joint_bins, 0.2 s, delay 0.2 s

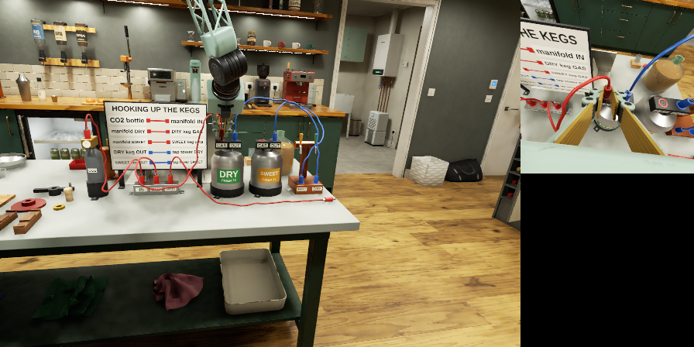R joints -28 46 109 -90 -40 36, 680 583 265, -1 72 -70, 100 1 0, 17. Torso joints 225. Camera 614 -580 497, 18 93 -33, 98 -18 5

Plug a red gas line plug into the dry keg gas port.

128 128 128 129 128 127 0 128
